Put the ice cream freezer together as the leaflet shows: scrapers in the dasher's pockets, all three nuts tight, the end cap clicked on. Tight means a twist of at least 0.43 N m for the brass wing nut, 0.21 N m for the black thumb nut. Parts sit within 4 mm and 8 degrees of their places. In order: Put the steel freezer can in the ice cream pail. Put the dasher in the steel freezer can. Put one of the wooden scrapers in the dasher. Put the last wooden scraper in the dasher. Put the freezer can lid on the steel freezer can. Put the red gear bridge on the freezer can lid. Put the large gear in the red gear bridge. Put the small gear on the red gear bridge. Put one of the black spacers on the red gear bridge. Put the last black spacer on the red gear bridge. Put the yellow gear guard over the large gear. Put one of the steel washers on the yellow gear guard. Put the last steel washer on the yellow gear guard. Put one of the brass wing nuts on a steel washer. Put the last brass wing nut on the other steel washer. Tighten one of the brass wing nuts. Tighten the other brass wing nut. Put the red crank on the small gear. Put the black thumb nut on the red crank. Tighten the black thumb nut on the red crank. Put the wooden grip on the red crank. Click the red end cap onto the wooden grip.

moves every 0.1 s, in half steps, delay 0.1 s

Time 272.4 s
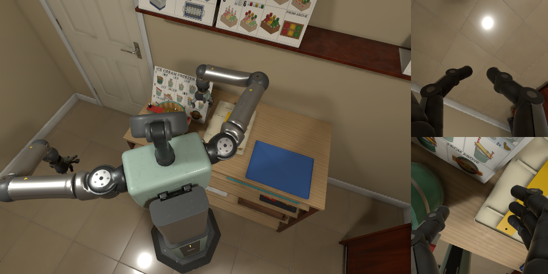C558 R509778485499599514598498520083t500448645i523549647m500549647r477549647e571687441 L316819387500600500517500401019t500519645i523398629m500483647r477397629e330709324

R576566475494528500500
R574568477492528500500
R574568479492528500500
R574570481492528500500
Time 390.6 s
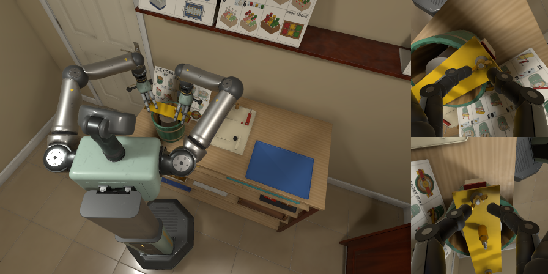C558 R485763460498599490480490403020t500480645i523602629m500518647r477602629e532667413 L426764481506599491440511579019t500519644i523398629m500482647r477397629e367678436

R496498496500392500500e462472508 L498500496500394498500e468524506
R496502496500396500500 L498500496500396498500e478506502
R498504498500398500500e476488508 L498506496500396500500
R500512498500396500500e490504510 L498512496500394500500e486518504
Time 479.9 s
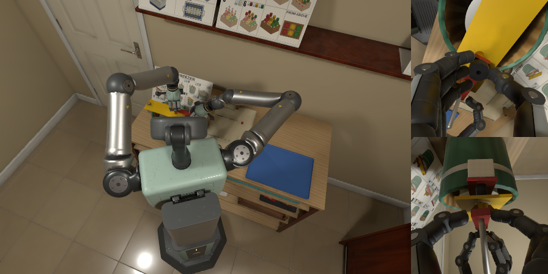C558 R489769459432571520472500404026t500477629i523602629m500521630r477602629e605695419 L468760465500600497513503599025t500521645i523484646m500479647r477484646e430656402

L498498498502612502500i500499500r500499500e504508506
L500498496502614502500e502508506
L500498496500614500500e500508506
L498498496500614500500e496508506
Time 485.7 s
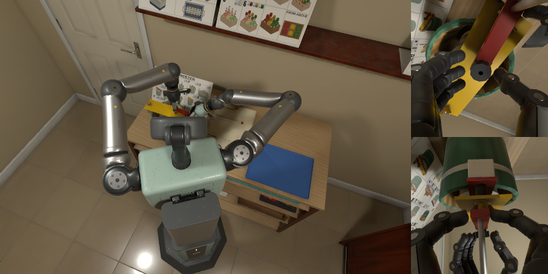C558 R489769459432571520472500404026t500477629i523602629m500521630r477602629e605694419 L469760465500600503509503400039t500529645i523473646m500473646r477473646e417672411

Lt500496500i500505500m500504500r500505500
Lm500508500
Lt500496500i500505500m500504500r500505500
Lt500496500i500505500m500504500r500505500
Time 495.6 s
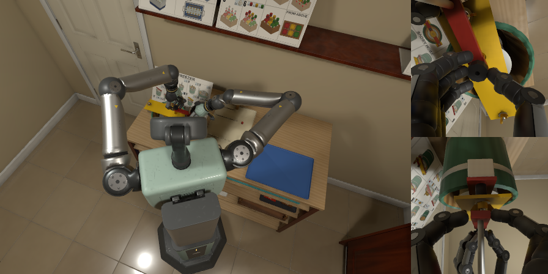C558 R489769459432571520472500404026t500477629i523602629m500521631r477602629e605695419 L469760464502600501414503449024t500519644i523483645m500478647r477485645e420664407

L498498498502612500500
L498496498500616500500e532476488
R498496498 L498498496500616502500t500493498r500501500
L500498496502614502500
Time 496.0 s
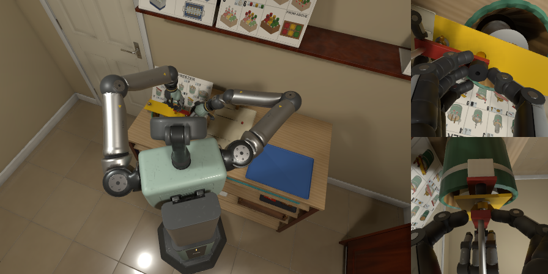C558 R489769459432571520472500404026t500477629i523602629m500521631r477602629e605695419 L469760465503600499403503522024t500519644i523483645m500478647r477485645e423660404

L500496498502614500500i500501500
L498498498502610500500
L498498496502610500500e520496498
L498496496500610502500m500509497e510506506
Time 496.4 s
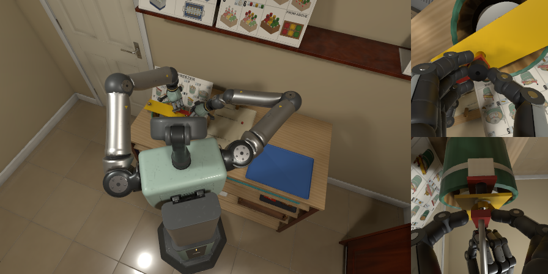C558 R489768459432571520472500404027t500477629i523602629m500521631r477602629e605695419 L469760465501600498463503593023t500519644i523484645m500478647r477486645e430656401

L498498498500612502500e506510508
R498498498 L498498498502614500500t500494498e504510508
L498496496502614500500t500495499m500509498e498510508
R498496496m500499500 L498496496502614500500r500500501e498510508
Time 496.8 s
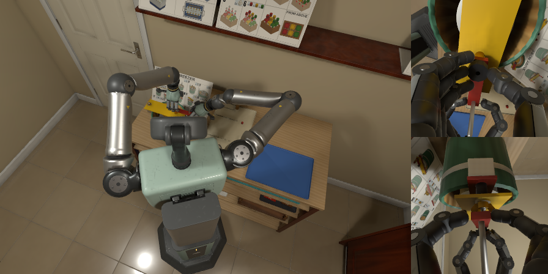C558 R489768459432571520472500404026t500477629i523602629m500521630r477602629e605694419 L469760465499600497545503589023t500519644i523484645m500478646r477486645e430657403

L498498496502614500500m500508498e502506504
L498498496502614502500m500507498e502506504
L500496496502614502500t500495498i500499500m500506498r500499500e502504504
L498498496500614500500t500497499i500498501m500505499e500502502
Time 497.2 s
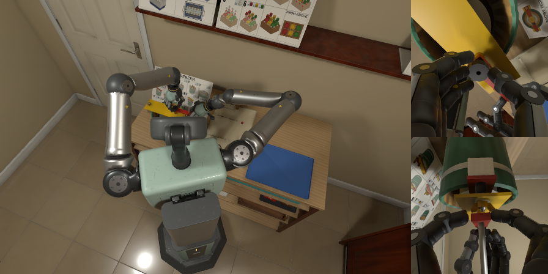C558 R489768459432571520472500404026t500477629i523602629m500521631r477602629e605694419 L469760464497600500597503523024t500520645i523484645m500479647r477486646e430657403

R498498498 L498498496500614500500m500504499r500498500e502498498
L498496496502614500500t500498499i500498501r500498501e502496498
R498496496 L498496496502608500500m500503499
L498498496500572500500t500499500i500500499m500501500r500501500
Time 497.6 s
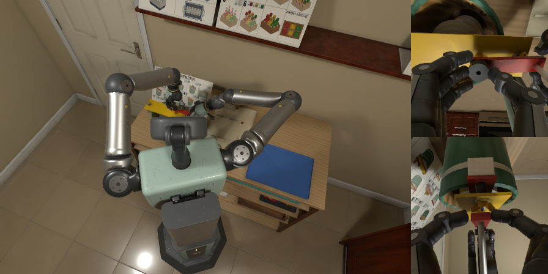C558 R489768459432571520472500404026t500477629i523602629m500521631r477602629e605694419 L469760464498600502580502440025t500521645i523482646m500479647r477484646e430655401

L498498496500526500500t500499500m500499500r500501499
Lt500501500
L498498498i500499501m500499500r500499500
Lt500502500i500498501m500499500r500498500
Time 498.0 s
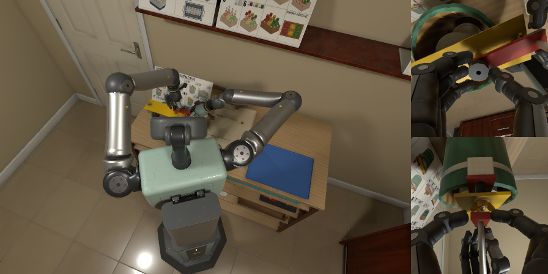C558 R489768459432571520472500404026t500477629i523602629m500521631r477602629e605694419 L469760464499600502566502425027t500522645i523483645m500477647r477485645e430655401

Lt500503500i500496501m500497500r500496501
Lt500506500i500493500m500494500r500491501
Li500493500r500491500
Li500494500m500498499r500492500
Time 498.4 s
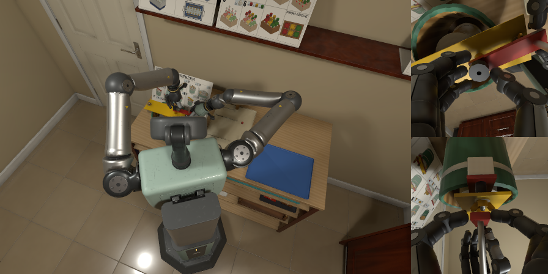C558 R489768459432571520472500404026t500477629i523602629m500521630r477602629e605694419 L469760464499600502566502425034t500526645i523478646m500474647r477479646e430655401

hold
Lm500501500
L498498498500494500500
L498498498500456500500
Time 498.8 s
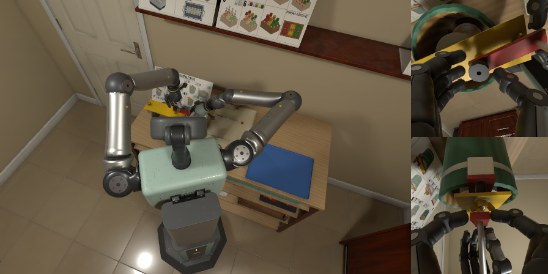C558 R489768459432571520472500404026t500477629i523602629m500521630r477602629e605694419 L469760464499600502566502425038t500528645i523474646m500473646r477474646e430655401

L498498498500412500500e478536526
L496500496500390500500
L496500496500386498500
L498500496500388498500
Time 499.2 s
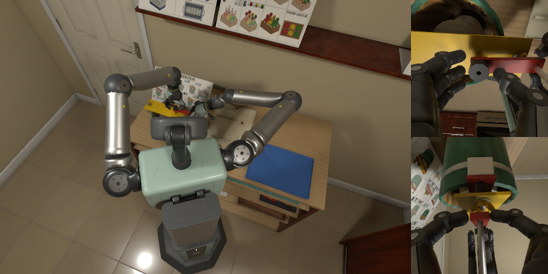C558 R489768459432571520472500404026t500477629i523602629m500521630r477602629e605694419 L468760465498600501598503482038t500528645i523473646m500473647r477473646e425662406

L498498496498386500500
L498498496498386500500
L500500496500386500500e496526512
R498498498 L498500496500386500500
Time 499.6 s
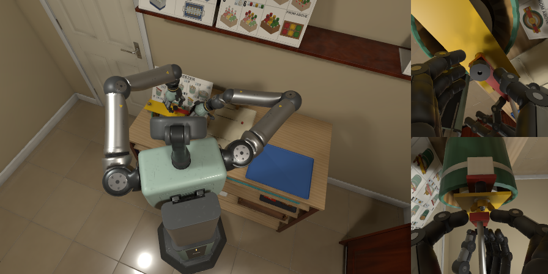C558 R489768459432571520472500404026t500477629i523602629m500521630r477602629e605694419 L469760464498600498577502563038t500528645i523473646m500473647r477473646e422668409

L498498496500386500500e496518508
L498498498500388498500e498508504
L498498496500386498500e498506504
L498498496498388498500e496508504
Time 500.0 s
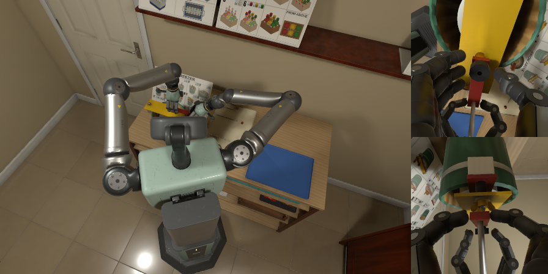C558 R489768459432571520472500404026t500477629i523602629m500521630r477602629e605694419 L469760465500600498513502599038t500528645i523473646m500473647r477473646e421670410

L500498496498390498500e498506504
L500500498500390500500
L498500498500392500500e496506502
L498500496500390498500
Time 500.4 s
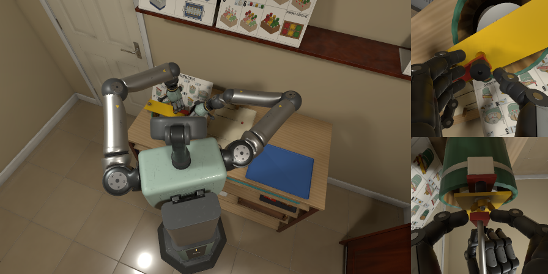C558 R489768459432571520472500404026t500477629i523602629m500521630r477602629e605694419 L469760465502600498427503568038t500528645i523473646m500473647r477473646e418671410

L498496496500392500500e496502500
L498498496498392500500e500502500
L498496496500392498500e500502502
L498500496500394498500e500500500
